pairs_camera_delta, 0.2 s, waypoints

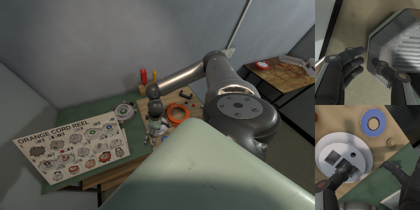R -15 159 733, -1 64 77, -35 71 -61, 61, tips 0 -40 145, 23 101 131, 0 39 146, -23 103 129. L -248 863 722, 0 61 79, 69 -57 44, 13, tips 0 17 145, 23 -15 147, 0 -15 147, -23 -15 147. Base. Head -46 52. Camera 1537, 0 -62 -79

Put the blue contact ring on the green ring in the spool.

R: position x=+33 y=+21 z=-11 rotation rx=+0.0 ry=+5.6 rz=+7.0 grip=+1 thumb thumb_x=+0 thumb_y=+0 thumb_z=+0 index index_x=+0 index_y=+3 index_z=-3 middle middle_x=+0 middle_y=+0 middle_z=+0 ring ring_x=+0 ring_y=+0 ring_z=+0 | L: grip=+1 thumb thumb_x=+0 thumb_y=+0 thumb_z=+0 index index_x=+0 index_y=-1 index_z=+0 middle middle_x=+0 middle_y=-1 middle_z=+0 ring ring_x=+0 ring_y=-1 ring_z=+0 | base forward=+0 left=+0 turn_left=+0.0
